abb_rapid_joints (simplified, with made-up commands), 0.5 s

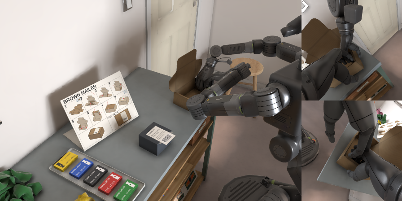R joints 90 14 -96 63 119 -64 -63, 531 13 813, -1 -7 -100, -23 97 -6, 15, tips 15 32 124, 21 62 125, 4 61 124, -13 63 121, -27 63 109. L joints 66 18 -73 120 17 -110 83, 457 16 863, 18 1 -98, -98 -12 -18, 52, tips 15 -13 124, 21 -80 126, 4 -80 125, -13 -81 121, -28 -83 109. Torso joints 224. Base. Camera -459 1198 1831, 64 -50 -59, -61 -79 0
T_ROB_R: MoveAbsJ [90.2,14.5,-96.1,63.4,118.6,-63.9,-63.1], v10, fine, tool0;
T_ROB_R: g_MoveTo 14.7;
T_ROB_R: Set_thumb [14.7,32.2,123.7];
T_ROB_R: Set_index [21.4,62.5,125.2];
T_ROB_R: Set_middle [3.5,61.3,124.1];
T_ROB_R: Set_ring [-12.6,63.1,120.9];
T_ROB_R: Set_little [-27.3,63.5,108.8];
T_ROB_L: MoveAbsJ [66.0,17.8,-73.4,119.9,16.6,-110.0,83.0], v10, fine, tool0;
T_ROB_L: g_MoveTo 52.2;
T_ROB_L: Set_thumb [14.6,-13.0,124.1];
T_ROB_L: Set_index [20.8,-80.4,125.5];
T_ROB_L: Set_middle [4.1,-79.9,124.8];
T_ROB_L: Set_ring [-12.6,-80.7,121.3];
T_ROB_L: Set_little [-27.8,-83.0,109.0];
Set_torso [224.1];
Set_base [0.0,0.0,0.0];

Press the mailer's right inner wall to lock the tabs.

T_ROB_R: MoveAbsJ [90.5,15.6,-95.8,65.8,118.3,-62.9,-63.3], v20, fine, tool0;
T_ROB_R: g_MoveTo 18.6;
T_ROB_R: Set_thumb [14.6,29.8,124.7];
T_ROB_R: Set_index [21.4,63.0,125.2];
T_ROB_R: Set_middle [3.6,63.4,124.9];
T_ROB_R: Set_ring [-12.6,63.8,121.9];
T_ROB_R: Set_little [-27.8,66.0,108.8];
T_ROB_L: MoveAbsJ [67.9,16.6,-69.5,119.2,21.6,-113.0,81.0], v40, fine, tool0;
T_ROB_L: g_MoveTo 54.4;
T_ROB_L: Set_thumb [14.7,-13.0,124.1];
T_ROB_L: Set_index [21.1,-80.4,125.2];
T_ROB_L: Set_middle [3.0,-84.8,125.4];
T_ROB_L: Set_ring [-12.6,-80.9,121.3];
T_ROB_L: Set_little [-27.7,-83.2,109.0];
Set_base [0.0,0.1,0.0];
